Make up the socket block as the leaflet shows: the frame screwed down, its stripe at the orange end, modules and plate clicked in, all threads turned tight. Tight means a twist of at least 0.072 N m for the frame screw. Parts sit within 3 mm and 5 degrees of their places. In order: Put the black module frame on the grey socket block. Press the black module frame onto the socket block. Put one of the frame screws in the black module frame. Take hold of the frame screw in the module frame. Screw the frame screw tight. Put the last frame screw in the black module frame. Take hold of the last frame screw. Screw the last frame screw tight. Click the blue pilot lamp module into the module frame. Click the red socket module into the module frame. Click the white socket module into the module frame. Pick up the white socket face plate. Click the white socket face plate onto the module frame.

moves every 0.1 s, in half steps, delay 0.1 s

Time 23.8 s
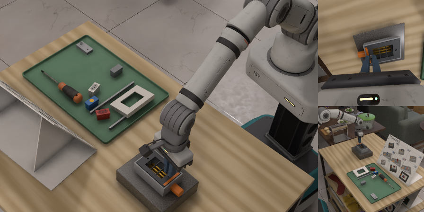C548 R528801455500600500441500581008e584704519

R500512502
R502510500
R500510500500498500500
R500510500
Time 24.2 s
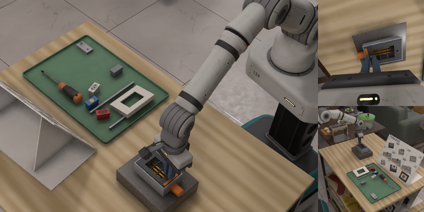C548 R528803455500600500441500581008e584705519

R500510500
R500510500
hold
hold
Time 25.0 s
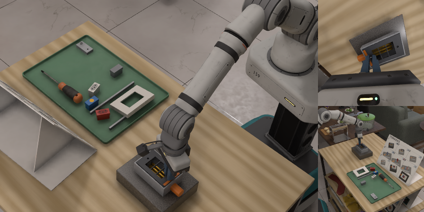C548 R528805455500600500465500594008e584705518

R500504500500612500500
R500504502500612500500
R500504502500612500500
R500504502500614500500
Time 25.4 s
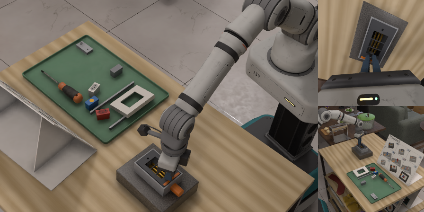C548 R528805455500600500544501590008e584705518

R500504502500614500500
R500504502500614500500
R500504502500614498500
R500504502500614498500
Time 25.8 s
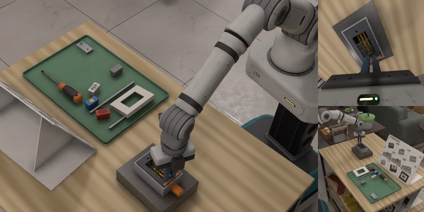C548 R528805455500600499596500528008e584705518

R501502502500612500500
R501502502500612500500
R501502502500614500500
R501502502500614498500
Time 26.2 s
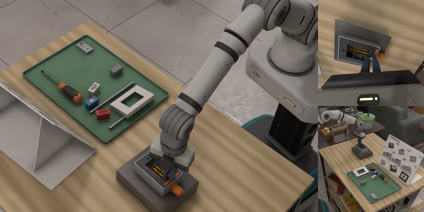C548 R528805455500600499586500449008e584705518

R501502502500614498500
R501502502500614500500
R501502502500612500500
R502502500500612498500
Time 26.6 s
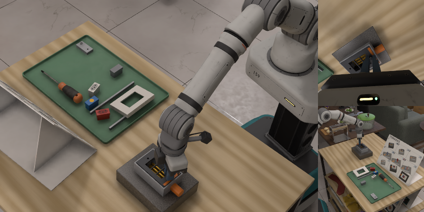C548 R528805455500600499520499402008e583705518

R502500500500612498500
R502500500500612500500
R502500500500612500500
R502500500500612500500
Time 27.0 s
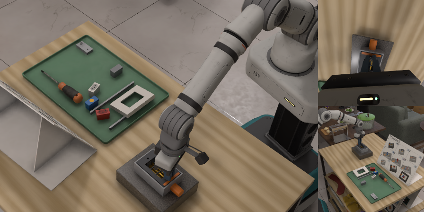C548 R528805455500600500441500419008e583705518

R502500500500612500500
R502500500500612500500
R502500500500612500500
R502500500500608500500
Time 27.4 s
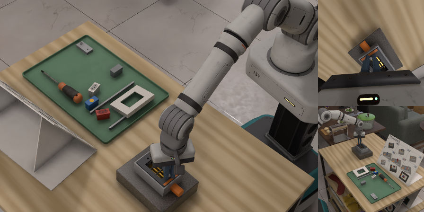C548 R528805455500600500401500489008e583706518

R500500500500592500500
R500498500500570500510
R500498500500538500508
hold
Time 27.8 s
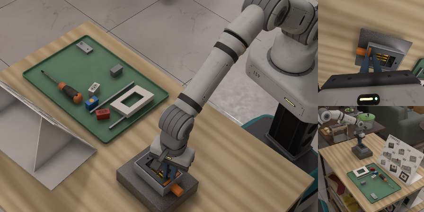C548 R528805455500600500412500547016e583706518

R500500500
hold
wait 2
R500500500500474500500
R500500500500442500500
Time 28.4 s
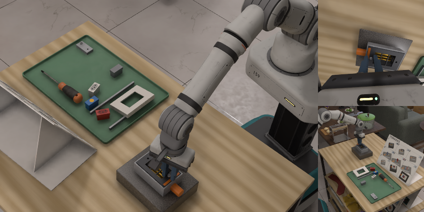C548 R528805455500600500413500549016e583706518

R502500500500414500500
R502498500500398500500
R500498500500390500500
R500500500500388500500
